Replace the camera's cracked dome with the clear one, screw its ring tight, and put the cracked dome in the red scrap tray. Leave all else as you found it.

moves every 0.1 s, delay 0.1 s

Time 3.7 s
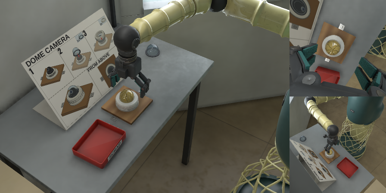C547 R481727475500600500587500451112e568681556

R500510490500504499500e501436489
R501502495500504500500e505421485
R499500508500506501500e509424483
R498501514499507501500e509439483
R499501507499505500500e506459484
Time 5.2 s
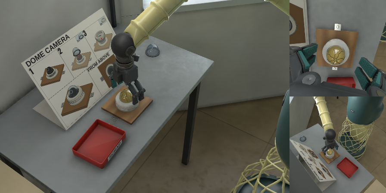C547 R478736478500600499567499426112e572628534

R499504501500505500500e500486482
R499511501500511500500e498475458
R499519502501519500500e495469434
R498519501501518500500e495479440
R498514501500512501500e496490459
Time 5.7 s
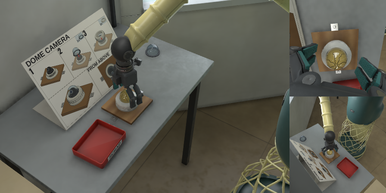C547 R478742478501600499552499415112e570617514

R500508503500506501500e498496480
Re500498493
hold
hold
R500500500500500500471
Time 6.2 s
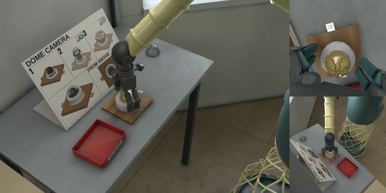C547 R477746479500600499541500409112e569614503

hold
hold
hold
R500500499500499500500
R500500499500487500500e499505513
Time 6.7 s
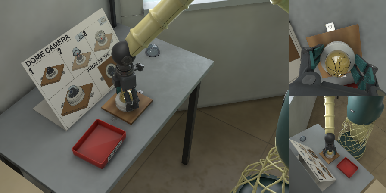C547 R477746479500600499541500409088e569614503

R500500499500472500500e499513531
R500500499500458500500
R500500499500448500500
R500500499499444500500
R501500498499444500500
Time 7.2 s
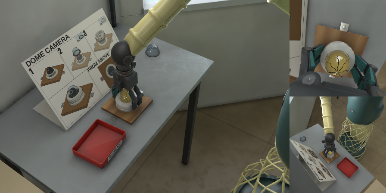C547 R477746479500600500584500446088e569620516

R501500498499444500500
R501500498499445500500
R501500498499445500500
R502500498499445500500e500519522
R502500498499448499500
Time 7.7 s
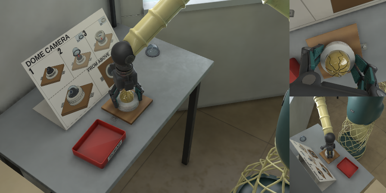C547 R477746479499600500589500546088e569631532

R502500498499451499500e500512512
R502500499499451499500
R502500499500448500500
R503500499500447500500
R503500499500447499500
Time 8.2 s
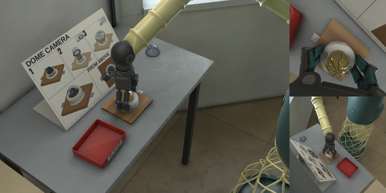C547 R477746479499600500513500599088e569640540

R502500500500447499500
R502500500500447499500
R502500500500447500500
R502500500500448500500
R502500501500447500500e500512507
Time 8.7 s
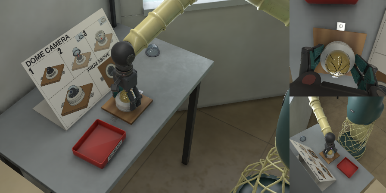C547 R477746479500600500423500564088e569650547

R501500501500447500500
R501500501500447500500
R501500501500448500500
R500500501500448500500
R500500501500448500500
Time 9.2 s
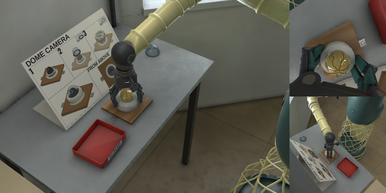C547 R477745479500600499405500470088e569657550

R500500501500448500500
R500500501500448500500
R499500500500448500500
R499500500500449500500
R499500499500450500500e500525507
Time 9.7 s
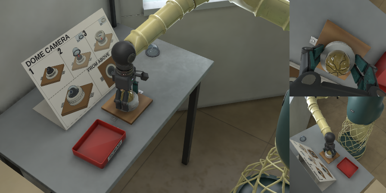C547 R477745479500600499473500404088e569664553

R499499499500453500500e500535509
R499499499500458501500
R499499499500471501500
R499500499500487500500
hold
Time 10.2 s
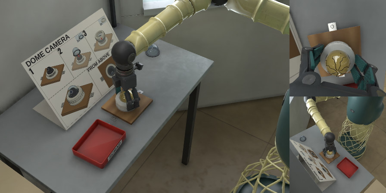C547 R477745479500600500550500414088e569674556

hold
R500500499500501500514
R500500499500502500500
R500500500500502500500
R500500500500504500500
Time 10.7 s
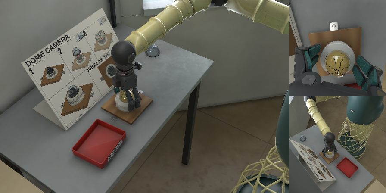C547 R477746479500600500552500414102e569674556

R500500500500515500500
R500500500500528500500
R500499500500539500500
R501500499500546500500e500487497
R500500499500549500500
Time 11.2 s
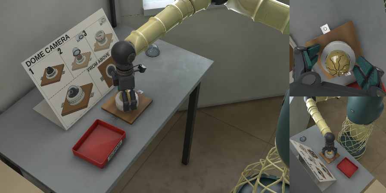C547 R477745479500600500515500401102e569673556

R500499499500550500500
R500500500500549500500
R500500500500550500500
R500499500500550500500
R500499499500549500500
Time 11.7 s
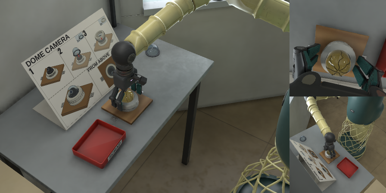C547 R477746479500600500428500431102e569666554

R500500499500550500500
R500500500500551500500
R500499500500551500500
R501500500500551500500
R500500500500552500500
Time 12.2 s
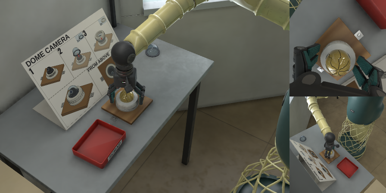C547 R477746479500600500402500519102e569661552

R500499500500552500500
R500499500500552500500
R500500500500552500500
R500500499500552500500
R500500499500551500500
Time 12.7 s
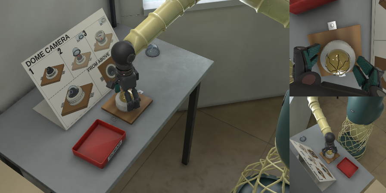C547 R477746479500600500463500593102e569654549

R500499500500552501500
R501500500500553500500
R501499500500552500500
R500500500500552500500
R500499500500551500500
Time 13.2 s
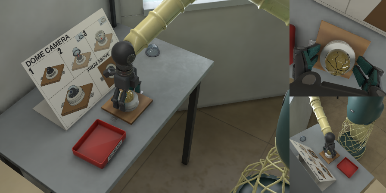C547 R477746479500600499558501581102e569645544

R500499500500552500500
R500499499500554500500
R500500499500554500500
R500500500500554500500
R500500500500555500500
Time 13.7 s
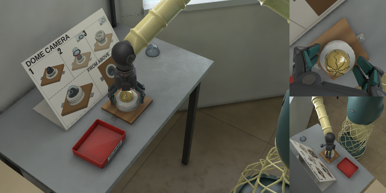C547 R477746479500600499600500494102e569636537

R500500500500554499500e500477473
R500499500500548499500e500472464
R501500499500536500500e501464445
R501500499500527500500e501462428
R500498500501518500500e501474443
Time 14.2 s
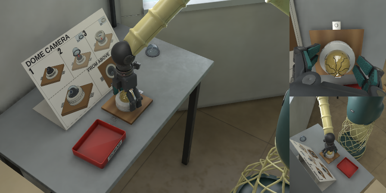C547 R477746479500600499556499417102e569621518

hold
R500500502
hold
hold
hold
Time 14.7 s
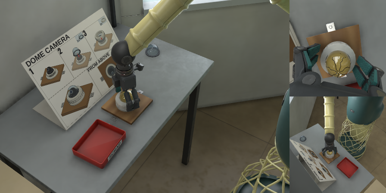C547 R477746479500600499542499409102e569615504

hold
R500500500
hold
hold
hold
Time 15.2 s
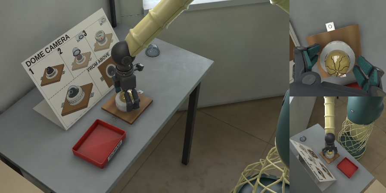C547 R477745479500600500542500409102e569615503

R501500500500500500481
hold
hold
hold
hold
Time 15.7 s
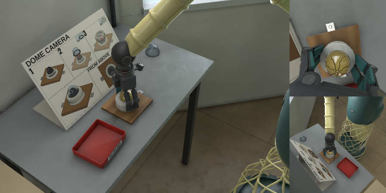C547 R477745479500600500542500409088e569614503

R500500498499489500500
R500500498499474500500e499512529
R500500498500460500500
R500500498499451500500
R500500498499446500500
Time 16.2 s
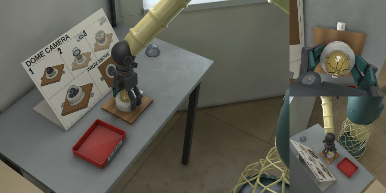C547 R477745479500600500577500436088e569618512

R501500498499444500500
R501500497499445500500
R501500497499445500500
R501500497499444499500
R502500497499445499500
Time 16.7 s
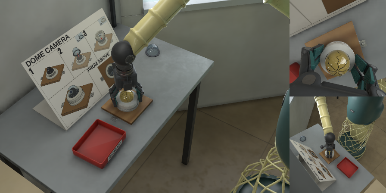C547 R477745479499600500594500534088e569628529

R502500497499447499500e499518518
R502500497499450499500e499511510
R502500497500452499500
R503500498500449499500
R503500498500446499500
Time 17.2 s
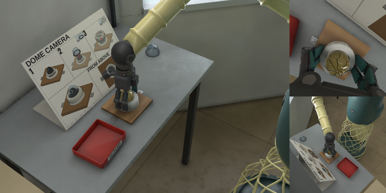C547 R477745479499600500525501597088e569637538

R503500498500446499500
R503500498500446499500
R503500499500447499500
R503499499501447500500
R503499499501447500500
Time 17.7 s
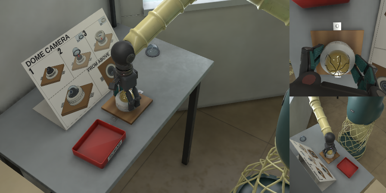C547 R477745479500600499432500573088e569648546

R502499499501447500500
R502499500500448500500
R502499500500447500500
R502499500500447500500
R501499500500447500500
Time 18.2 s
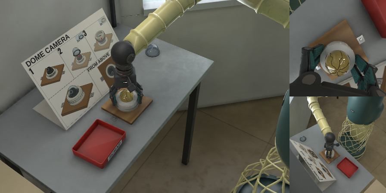C547 R477745479500600499402500482088e569656550

R501499500500447500500
R501499500500447500500
R501499500500448500500
R501499500500448500500
R500499500500449500500
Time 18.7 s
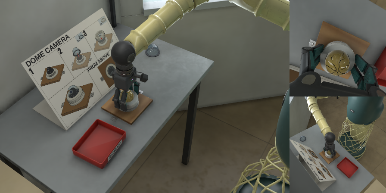C547 R477745479500600500462500408088e569663553

R500499499500449500500e500522506
R500499499500452500500e500532508
R500499499500459500500
R500499499500470500500
R500499499500485500500
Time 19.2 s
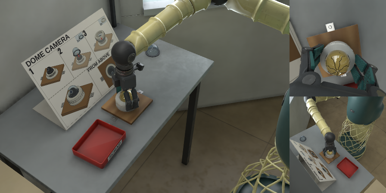C547 R477745479500600500546500411088e569673556

hold
hold
R500500498500501500514
hold
R500500498499502500500
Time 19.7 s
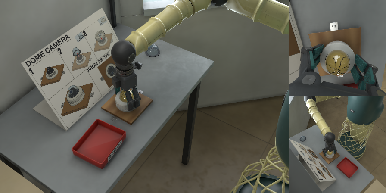C547 R477745479500600500552500415094e569674556

R500500500500505500500
R500501500500515500500
R500500500500527500500e500500500
R500500500500539500500e501491499
R500500500500546500500
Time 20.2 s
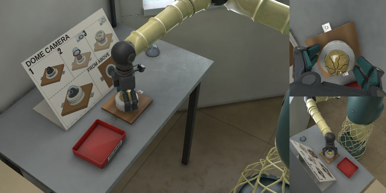C547 R477745479500600500524499403102e568674555

R500499499500549500500
R500499499500550500500
R500500500500550500500
R501500500500550500500
R501499500500549500500
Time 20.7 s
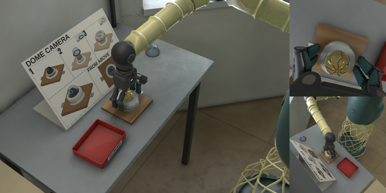C547 R477745479500600500435500424102e568668554

R500499500500549500500
R500500500500550500500
R500500500500551500500
R500499500500552500500
R500500500500552500500
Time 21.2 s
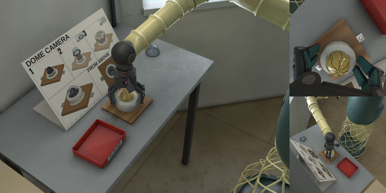C547 R477745479500600500400500510102e569662552

R500500500500552500500
R500499500500552500500
R501500500500552500500
R500500499500552501500
R500499499500552500500
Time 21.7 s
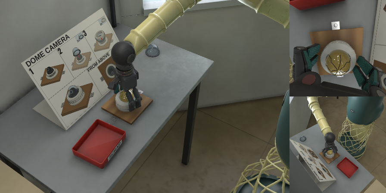C547 R477746479500600500454500589102e569656550

R500499499500551500500
R500499500500551500500
R500500500500552500500
R500500500500552500500
R501500500500552500500
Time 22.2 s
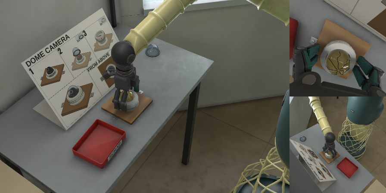C547 R477745479500600500549500587102e569648545

R501499500500552500500
R500499500500553500500
R500500500500553500500
R500500500500554500500
R500499500500555500500
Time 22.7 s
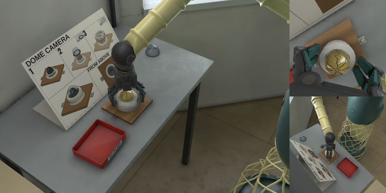C547 R477746478500600499600500505102e569638539

R500499500500555500500
R500500499500554500500e500474471
R500500499500548500500e500469462
R501500499500536499500e501463444
R501500500500527499500e501462428
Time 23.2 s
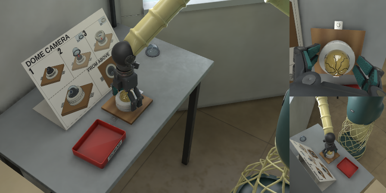C547 R477746478500600499560499420102e569625525

R500498501501517500500e502475445
R499498501501507501500
R500500501500501500500
hold
R500500499500500500481
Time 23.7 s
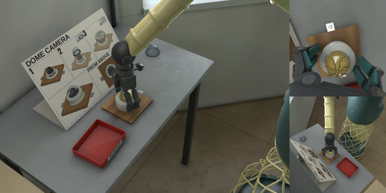C547 R477745479500600499542499409102e570615504

hold
hold
hold
R501501499500499500500
R502501499500488500500
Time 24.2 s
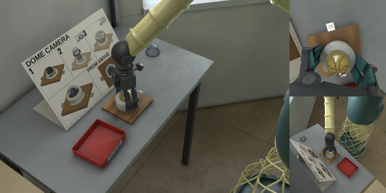C547 R477745479499600500542500409087e570614504

R501501499500474499500e499512530
R501501499500460499500
R501501499499450500500
R501500499499446500500
R502500499499445500500
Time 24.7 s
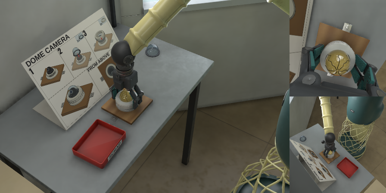C547 R477745479500600500589500454087e569620517

R502500499499445500500
R502500498499445500500
R502500498499444499500e499521524
R502500498499445499500
R502500499500448499500e500516516
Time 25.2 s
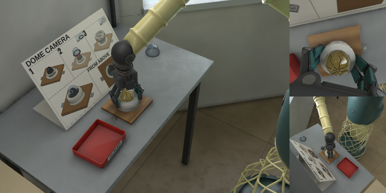C547 R477745479499600500585501553087e569631532

R502500499500451499500e500513512
R502500499500451499500
R502500499500448499500
R502500499500446499500
R502500499500446500500
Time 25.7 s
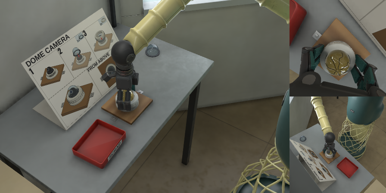C547 R477745479499600500505500600087e569640540

R502500499500447500500e500515511
R502500499500447500500
R502500499500447500500
R502500500501447500500
R502500500501447500500
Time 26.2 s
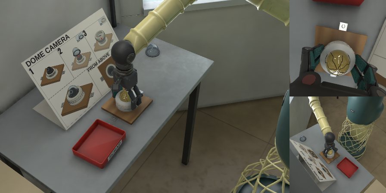C547 R477745479500600499418500558087e569649547

R502500500500447500500
R502500500500448500500
R502500500500447500500
R502500500500447500500
R502500500500447500500
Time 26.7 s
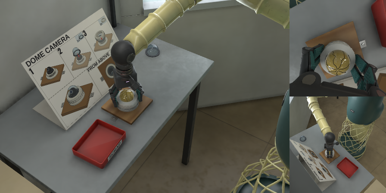C547 R477745479500600499407500463087e569657551

R502500500500447500500
R502499500500448500500
R501499500500449500500
R501498500500449500500
R501497499500450500500e501527509
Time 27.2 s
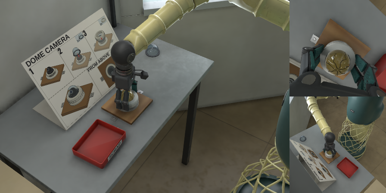C547 R477745479500600500479500402087e569664553

R501497500500452500500e501533510
R501496500500457500500
R501496499500468500500
R500499499500483500500
hold
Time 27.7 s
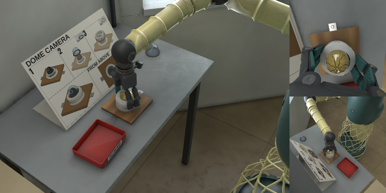C547 R478744479500600500551500414087e569673556

hold
hold
hold
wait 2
R500499501
hold
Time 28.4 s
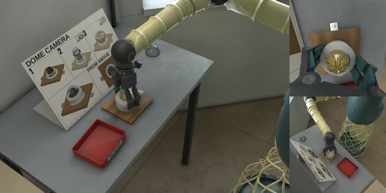C547 R477744479500600500552500415087e569673556

R500500500
hold
R500499500
R500488500
R501475500
R509466505500508500500
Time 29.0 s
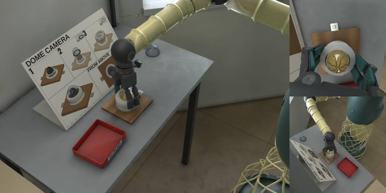C547 R477742479500600500552500415087e569672556

R518464512500519500500
R528472520500531500500
R535483525500540500500e529486530
R537493526499545499500
R536498526499547499500
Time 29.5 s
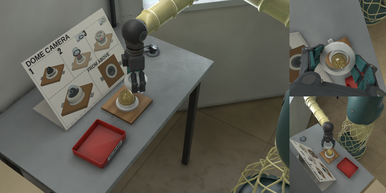C547 R489727487499600500511500401087e579662566

R535502525500549499500
R535506524500549499500
R532516522499548499500
R529526520499547499500
R520534514500542499500e513510513
